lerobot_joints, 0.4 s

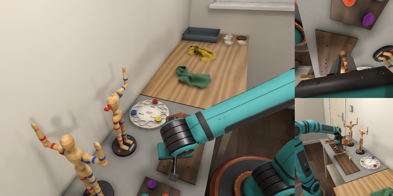R joints -37 -12 125 -21 70 104, 455 206 83, 17 -29 -94, 85 52 -1, 18. Camera 324 562 679, 41 -66 -63, -88 -48 -7
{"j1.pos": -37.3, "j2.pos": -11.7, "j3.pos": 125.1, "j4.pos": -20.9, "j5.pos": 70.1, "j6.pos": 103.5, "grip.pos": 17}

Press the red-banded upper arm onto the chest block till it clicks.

{"j1.pos": -34.5, "j2.pos": -15.6, "j3.pos": 119.8, "j4.pos": -18.8, "j5.pos": 66.6, "j6.pos": 65.3, "grip.pos": 0}
